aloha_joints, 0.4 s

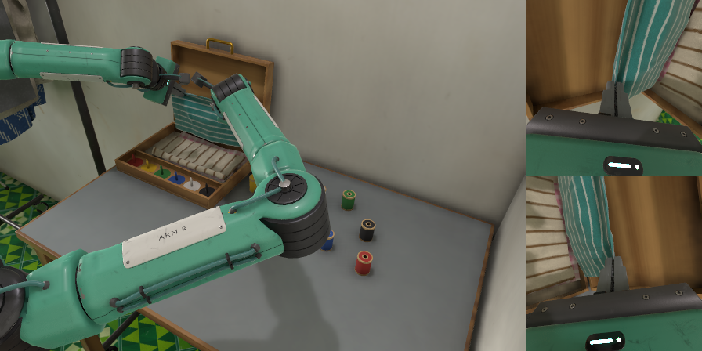R joints 113 56 -108 97 -100 39 -41, 757 -295 170, 76 30 -57, 63 -13 77, 2. L joints 113 -2 -109 65 -109 61 -20, 795 -112 168, 77 -4 -64, -63 13 -76, 2. Torso joints 456. Base. Camera -118 -672 676, 75 26 -61, 33 -95 0
[1.968, -0.043, -1.911, 1.138, -1.908, 1.071, -0.355, 0.02, 1.981, 0.977, -1.883, 1.685, -1.741, 0.674, -0.721, 0.02, 0.456, 0.000, 0.000, 0.000]

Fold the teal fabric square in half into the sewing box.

[1.957, -0.033, -1.926, 1.180, -1.937, 1.067, -0.308, 0.01, 1.962, 0.988, -1.888, 1.711, -1.778, 0.667, -0.690, 0.02, 0.456, 0.000, 0.000, 0.001]
